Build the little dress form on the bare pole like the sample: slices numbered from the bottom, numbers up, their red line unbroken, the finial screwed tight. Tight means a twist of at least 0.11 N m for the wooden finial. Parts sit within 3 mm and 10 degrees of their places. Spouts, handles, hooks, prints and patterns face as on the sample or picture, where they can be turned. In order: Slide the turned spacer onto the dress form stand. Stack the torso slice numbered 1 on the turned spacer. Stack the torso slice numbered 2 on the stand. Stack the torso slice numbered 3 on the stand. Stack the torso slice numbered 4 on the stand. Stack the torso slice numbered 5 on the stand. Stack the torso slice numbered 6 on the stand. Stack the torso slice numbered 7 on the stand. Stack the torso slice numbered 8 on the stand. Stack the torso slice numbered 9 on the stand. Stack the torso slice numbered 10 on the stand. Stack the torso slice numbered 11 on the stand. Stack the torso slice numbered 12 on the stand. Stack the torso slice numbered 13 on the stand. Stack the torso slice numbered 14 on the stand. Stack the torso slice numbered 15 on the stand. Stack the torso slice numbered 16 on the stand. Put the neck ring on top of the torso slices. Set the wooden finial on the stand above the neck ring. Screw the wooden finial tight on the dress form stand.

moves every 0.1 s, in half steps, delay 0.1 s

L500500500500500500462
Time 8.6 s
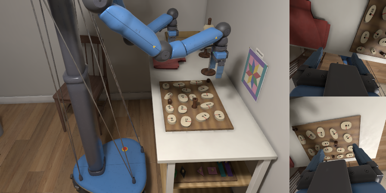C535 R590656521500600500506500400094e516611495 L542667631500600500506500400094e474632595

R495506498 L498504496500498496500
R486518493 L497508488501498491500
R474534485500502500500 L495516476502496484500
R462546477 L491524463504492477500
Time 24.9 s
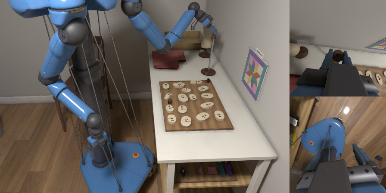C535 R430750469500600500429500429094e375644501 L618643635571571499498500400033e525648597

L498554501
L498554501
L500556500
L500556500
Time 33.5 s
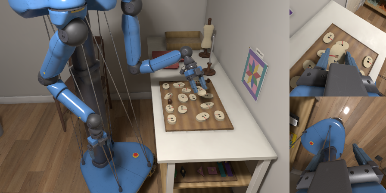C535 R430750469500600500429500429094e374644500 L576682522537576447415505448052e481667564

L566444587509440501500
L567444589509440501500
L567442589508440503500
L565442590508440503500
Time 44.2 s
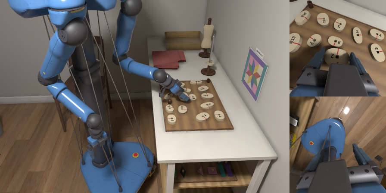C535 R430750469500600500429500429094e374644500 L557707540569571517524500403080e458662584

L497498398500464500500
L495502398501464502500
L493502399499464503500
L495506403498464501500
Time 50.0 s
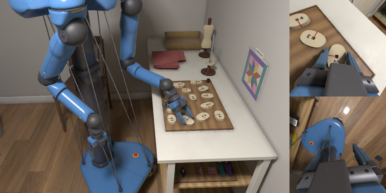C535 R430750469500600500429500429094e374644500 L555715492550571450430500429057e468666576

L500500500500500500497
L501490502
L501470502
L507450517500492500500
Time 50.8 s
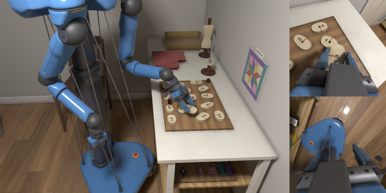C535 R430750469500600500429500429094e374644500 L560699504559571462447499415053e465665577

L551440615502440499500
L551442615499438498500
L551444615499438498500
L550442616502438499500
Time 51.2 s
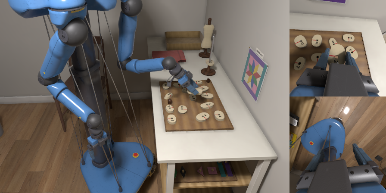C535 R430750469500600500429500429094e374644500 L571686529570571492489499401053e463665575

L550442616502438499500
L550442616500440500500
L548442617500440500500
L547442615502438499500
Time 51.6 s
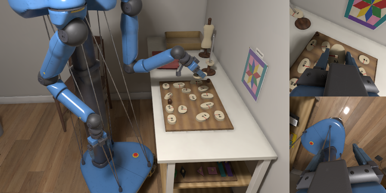C535 R430750469500600500429500429094e374644500 L582673555567571523534499406053e473667567

L546442613503438501500
L546442613503440501500
L547442615502440499500
L547440615500438500500
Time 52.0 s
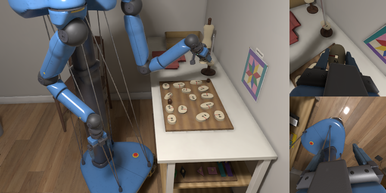C535 R430750469500600500429500429094e374644500 L592661580549571551572500431053e496666561

L544440614500438500500
L544442614502440499500
L546444613502442499500
L546446613500446500500
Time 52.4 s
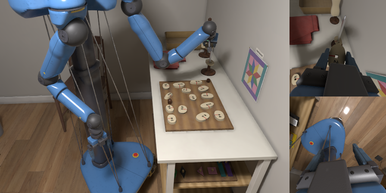C535 R430750469500600500429500429094e374644500 L602648605522570568595499470053e522657564

L546452613500450500500
L542462604500458500500
L537474591500470500500
L529486570500482500500
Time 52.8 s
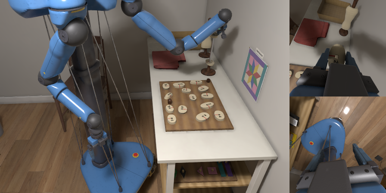C535 R430750469500600500429500429094e374644500 L611639628497571570600500505053e544640574

L522494547500492500500
L513498527
hold
hold
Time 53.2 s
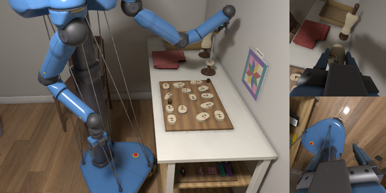C535 R430750469500600500429500429094e374644500 L615638637492571570599500511053e550632580

hold
hold
L501510502
L501520502
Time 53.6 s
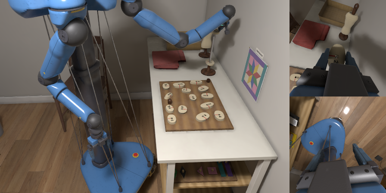C535 R430750469500600500429500429094e374644500 L615638637493571570599500511053e550632580

L501524502
L500524500
L498524501
L500524500
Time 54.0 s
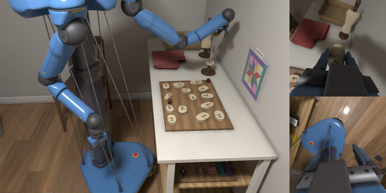C535 R430750469500600500429500429094e374644500 L616644637492571570599500511053e549634580

L500526500
L499534498
R500500500 L500554500
L503568501
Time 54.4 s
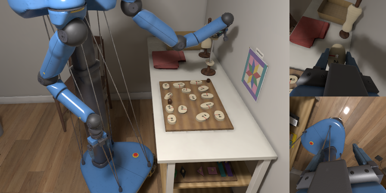C535 R430750469500600500429500429094e374644500 L615651637493571570599500511054e547636579

L501578502
L500584500499502498508
L500586500
L500588500500500500500
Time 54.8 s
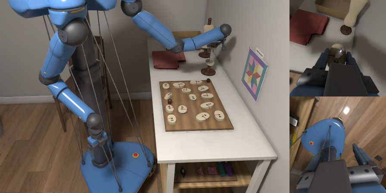C535 R430750469500600500429500429094e375644502 L615668637493571570599500510056e543640579

L502586499
L502582499500500500508
L500568500
L500552500
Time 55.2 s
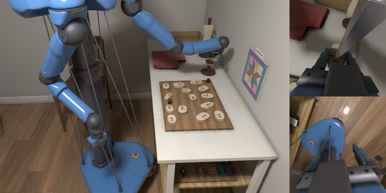C535 R430750469500600500429500429094e375644502 L615687637492571570599500511057e542641578

L500536500
L500524500499500498512
L500510500
L499502498
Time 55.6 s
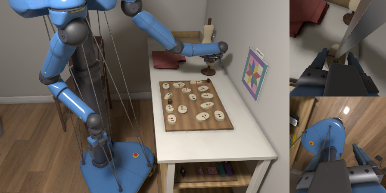C535 R430750469500600500429500429094e375644502 L615695637493571570599499511069e543641578

hold
hold
L500500500
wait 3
L501490487
L502482469
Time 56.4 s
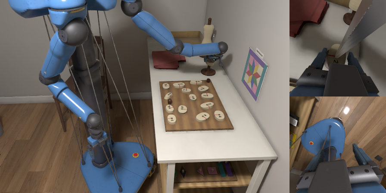C535 R430750469500600500429500429094e375644502 L615695637493571570599499511069e542641578

L498480447500496500500
L488482427501490502500
L465502415501478502500
L441526409500466500525
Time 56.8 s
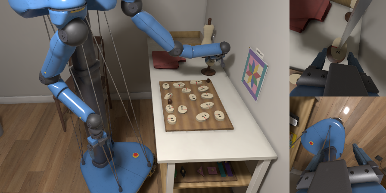C535 R430750469500600500429500429094e375644502 L615691626491571570599500514069e541643573

L428540415500462500500
L430542423501462502500
L439538434501466502500
L450532447500472500500
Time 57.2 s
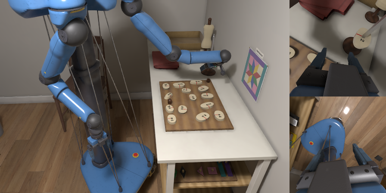C535 R430750469500600500429500429094e375644502 L600698607472571565592499540078e537647566

L465524462498480501500
L478514477498486501500
L489506489
hold
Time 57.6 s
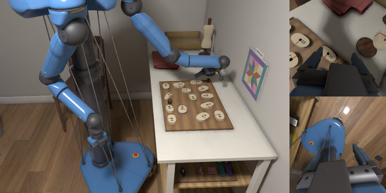C535 R430750469500600500429500429094e375644502 L592703598462571560584500554094e536648564

hold
L500500500
hold
B502495500
B505487500
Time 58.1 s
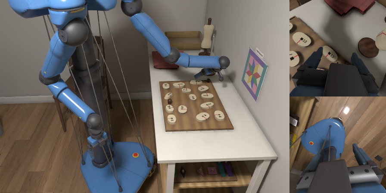C535 R430750469500600500429500429094e375644502 L592704598462571559584500554094e536649564

B509478500
B513470501
B516461501
L500496494 B519454500
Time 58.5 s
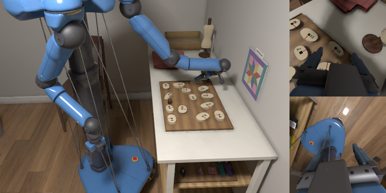C535 R429750457500600500430500429094e374644493 L590704587461571559584500555094e534648555

B521449500
B523445501
B524442501
B525440501
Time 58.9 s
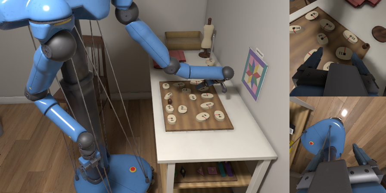C535 R426750432500600500430500429094e371644468 L587704562461571559584500555094e531649531

B525439501
B525438501
B524440501
B523444501
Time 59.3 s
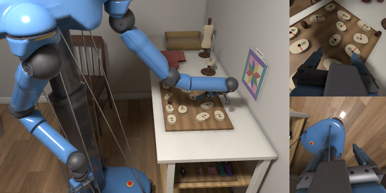C535 R422750402500600500430500429094e368644439 L583704532461571559584500555094e528649502

B521449500
B519454500
B517460501
B514467501
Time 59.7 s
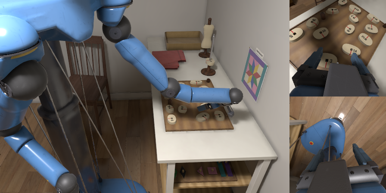C535 R420750378500600500430500429094e365644414 L580704509461571559584500555094e525649477

B510475500
B506484500
B503493500
hold
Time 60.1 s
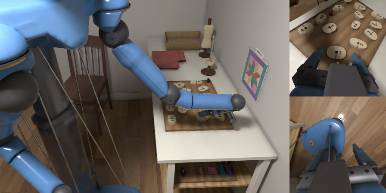C535 R418750367500600501430500429094e363644401 L579703498461570559583500555094e523649464

hold
hold
hold
hold
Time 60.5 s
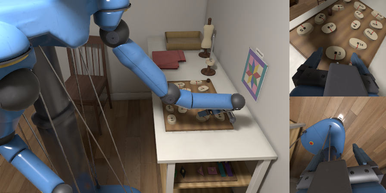C535 R419750368500600500430500429094e364644401 L579704499461571559583500555094e523649464

hold
hold
hold
L495508509
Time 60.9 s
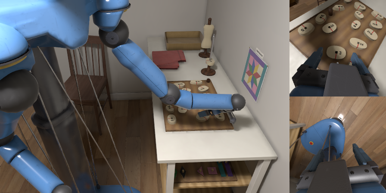C535 R419750368500600500430500429094e363644401 L579704498461571559583500555094e523649464

L490516513
L486526519500502500500
L483532522500502500497
L487532516
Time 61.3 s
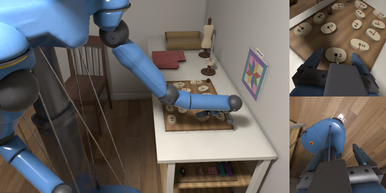C535 R419750368500600500430500429094e363644401 L577708502461571559584500554094e522650465

L495528509
L499524503
L500518500500500500497
L500510500
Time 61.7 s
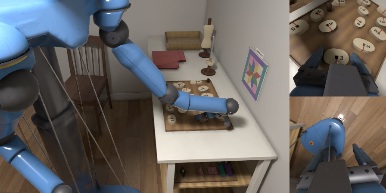C535 R419750368500600500430500429094e363644401 L576714504461571559584500555088e522650466

L500502500500500500497
hold
L500500500500500500497
hold
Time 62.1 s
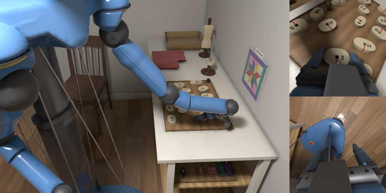C535 R419750368500600500430500429094e363644401 L576715504461571559584500555085e522649466

hold
L499500498500500500497
hold
hold
L498498501500500500497
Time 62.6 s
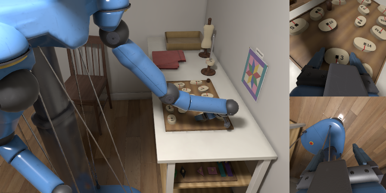C535 R419750368500600500430500429094e363644401 L576715503461571559584500555082e522649466

L501490502
L502472504
L509452505500510500500
L518434508500526500497
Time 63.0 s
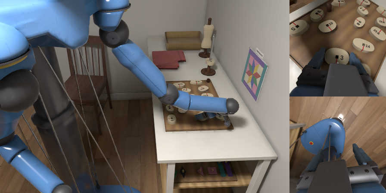C535 R419750368500600500430500429094e363644401 L576712504461571559584500555080e521650466

L528424510500540500500
L537422511500548500500
L542426513500554500500
L543432515502556499500
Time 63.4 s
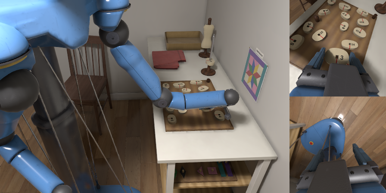C535 R419750368500600500430500429094e364644401 L582697506479571567596500530079e514655465

L543434515502556499500
L542436513502556499500
L541436511501556502500
L543436510501556502500
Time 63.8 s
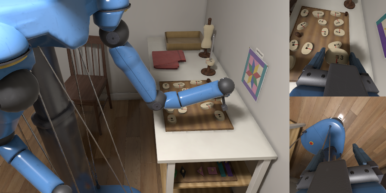C535 R419750368500600500430500429094e364644401 L591682509510571570599499487079e508658465

L545436510500556500500
L543438510500556500500
L541438511502556499500
L542436509502556499500
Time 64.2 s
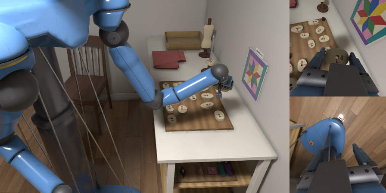C535 R419750368500600500430500429094e364644401 L601668511537571559585500447079e506659468

L542436509500556500500
L540436507500556500500
L540436507500554500500
L538440508500554500500
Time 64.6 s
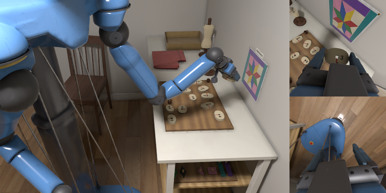C535 R419750368500600500430500429094e364644401 L610654513559571539554500416079e510656474

L533448506500548500500
L528454504500540500500
L521466504500530500500
L514476503499522498500
